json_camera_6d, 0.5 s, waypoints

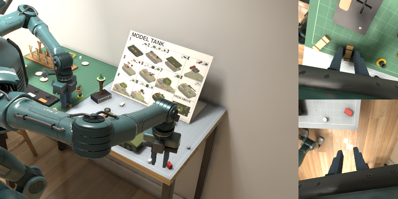R 33 205 1119, -6 83 55, 96 21 -20, 26. L -364 16 1496, -8 83 55, 39 -49 79, 27. Base. Camera 888, 7 -83 -56
{"right": {"position": [0.033, 0.205, 1.119], "rotation": [0.285, -0.514, 0.809, 0.956, 0.208, -0.205], "gripper": 0.026}, "left": {"position": [-0.364, 0.016, 1.496], "rotation": [-0.919, -0.276, 0.281, 0.385, -0.485, 0.785], "gripper": 0.027}, "base": [0.000, 0.000, 0.000]}

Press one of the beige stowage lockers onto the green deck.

{"right": {"position": [0.033, 0.205, 1.119], "rotation": [0.282, -0.513, 0.810, 0.957, 0.206, -0.203], "gripper": 0.026}, "left": {"position": [-0.364, 0.019, 1.497], "rotation": [-0.916, -0.282, 0.286, 0.393, -0.484, 0.782], "gripper": 0.008}, "base": [-0.001, 0.000, 0.000]}
